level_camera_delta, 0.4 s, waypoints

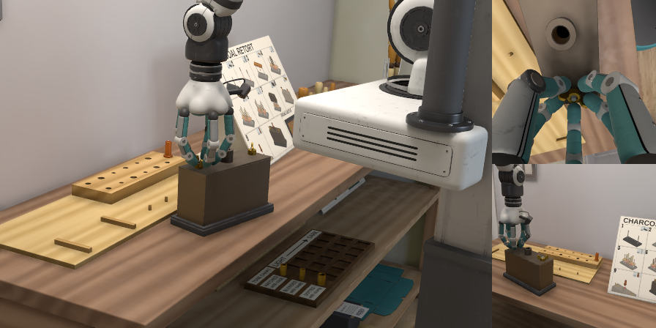R -58 440 1482, 0 100 0, -22 0 -98, 24, tips 0 -20 146, 20 -6 147, 13 15 147, -12 16 147, -20 -6 147. Base. Camera 580, 2 29 96, 100 -6 0

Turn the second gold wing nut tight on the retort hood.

R501501495500598500499t500500501i500500500m498501500r500499500l502500499 B500500500
